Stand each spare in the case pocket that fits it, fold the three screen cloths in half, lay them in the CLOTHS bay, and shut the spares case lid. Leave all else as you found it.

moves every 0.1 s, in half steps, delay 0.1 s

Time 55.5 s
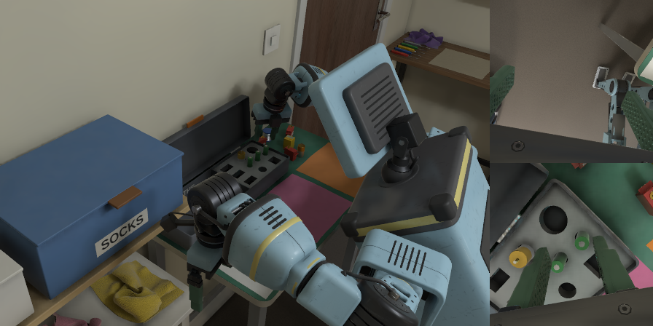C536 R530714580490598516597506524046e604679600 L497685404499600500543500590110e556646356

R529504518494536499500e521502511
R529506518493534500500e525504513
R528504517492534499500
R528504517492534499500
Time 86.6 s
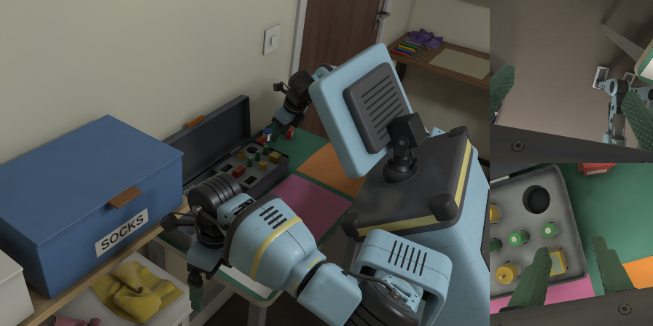C536 R538713587476594523568500573046e618681606 L497685404500600500543500590110e556645357

R490510596506520505500
R490510596506520505500
R491510597506520505500
R492512594506520505503
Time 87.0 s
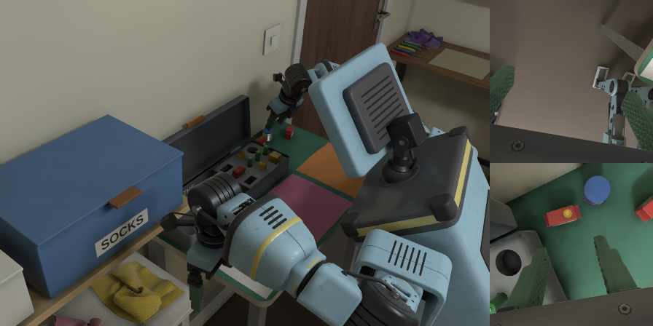C536 R536715605477593529577499564046e622683608 L497685404499600500543500590110e556645357

R492520579504516505500
R490528560504512505500
R491538537
R493544520
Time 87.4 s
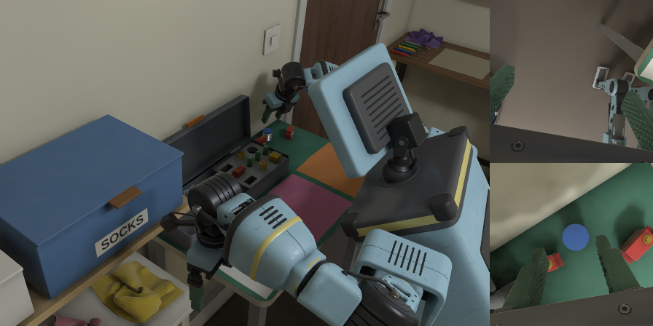C536 R534722619477591533583500556049e622686608 L497685404499600500543500590110e556645357

R494546512
R495544506500502500500
R497540502e500508500
R498532501 Le499504498
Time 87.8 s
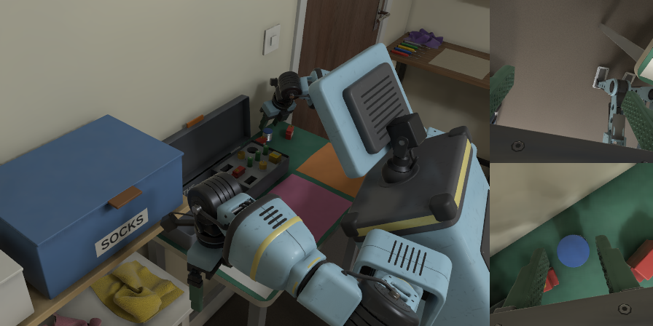C536 R533731621477591534583500556049e622689609 L497685404499600500543500590110e556645356

R500524500
R500522500
hold
hold
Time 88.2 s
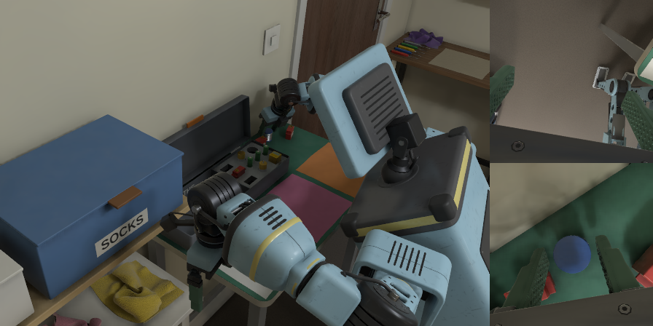C536 R533734621477591534583500556049e622691609 L497685404499600500543500590110e556646356

R500500500
hold
R500502500500500500494
hold
R502500499500500500494
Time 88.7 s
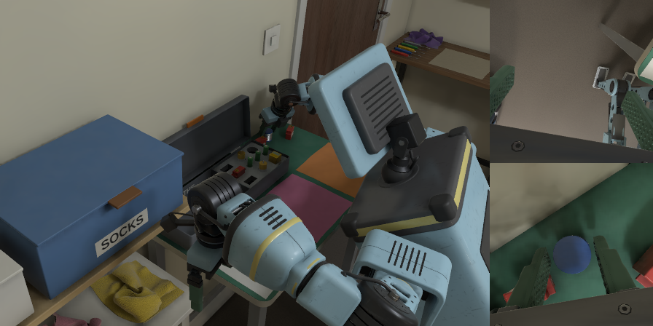C536 R533734621477591534583500556043e622691609 L497685404499600500543500590110e556646356

hold
R500498500500500500494
hold
R500500500500500500494
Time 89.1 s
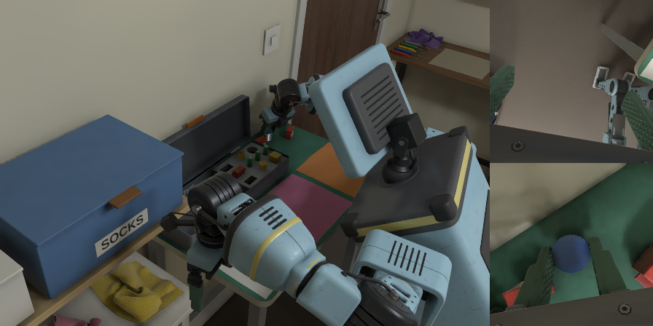C536 R534734621477591534583500556035e622691609 L497685404499600500543500590110e556646356

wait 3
R500486500e502484499
R500470500e499480498
R500454500
R502448499
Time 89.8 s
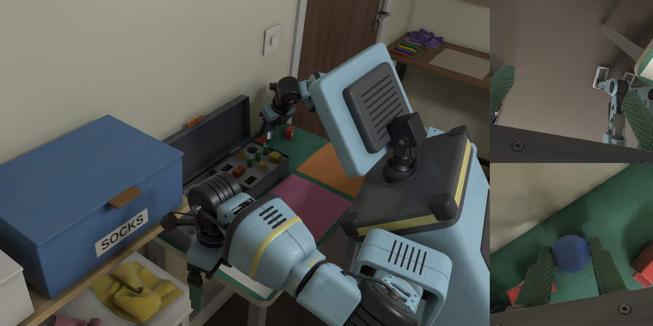C536 R534730621477591534583500556035e622689609 L497685404500600500543500590110e556646356

R501438494
R506442485
R512442473
R511444459500498500500
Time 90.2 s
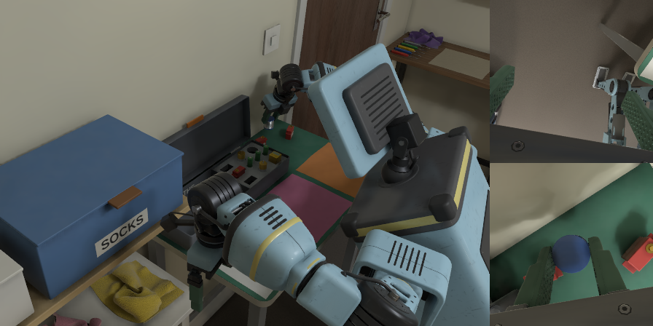C536 R535718619477591534583500556035e622684608 L497685404499600500543500590110e556646356

R498460444500490500500
R478476431500482500500
R463490422500476500500
R454498417500474500500
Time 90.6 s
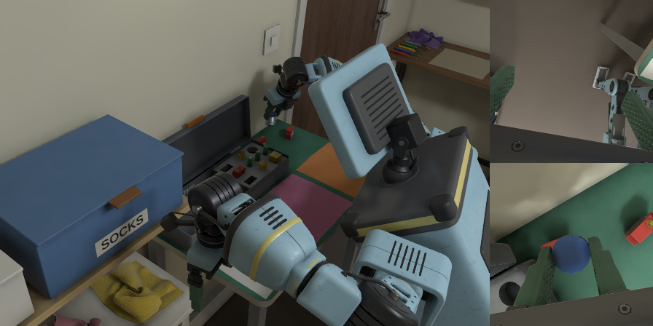C536 R532710606474591532578500563035e617681606 L497685404499600500543500590110e556646356

R450500415500474500500e451486479
R453502418500474500500
R462506431500478500500
R471518449500484500500
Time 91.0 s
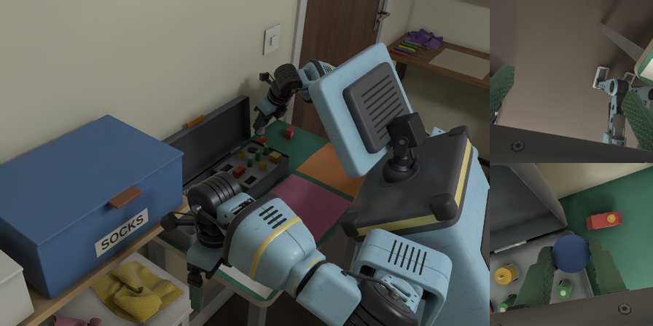C536 R522711588469591526564500577035e608679602 L497685404499600500543500590110e556646356

R484524472500490500500
R494530489
R499528498
R500522500
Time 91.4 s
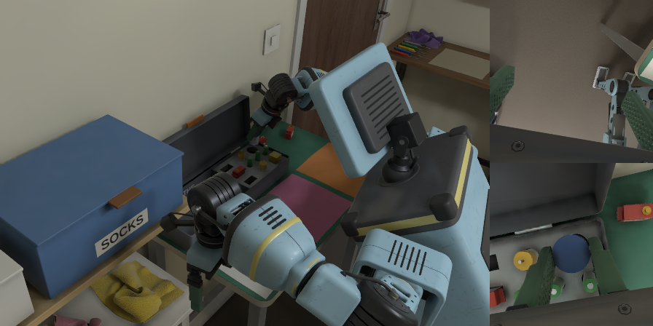C536 R519717583468591524559500581035e606682601 L497685404500600500543500590110e556646356

R500510500
hold
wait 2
R500502500
R500504500
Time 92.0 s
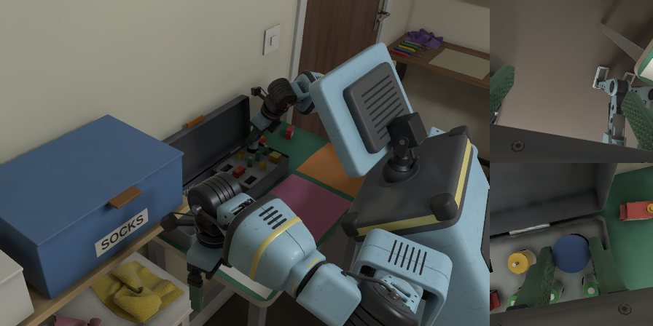C536 R519718583467591524559500580035e606683602 L497685404499600500543500590110e556646356

R500506500
R500506500
R500508500
R500508500
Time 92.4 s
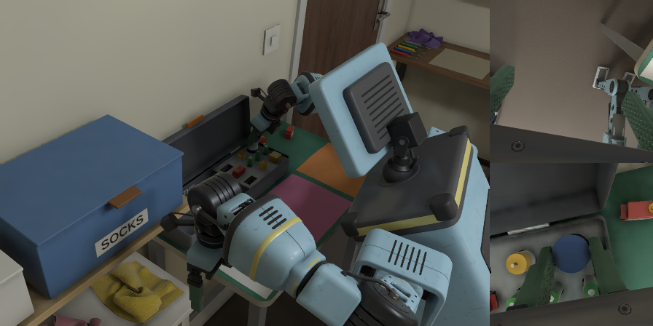C536 R519720583467591524559500580035e606683602 L497685404499600500543500590110e556646356

R500506500
R500506500
R500508500
R500510500
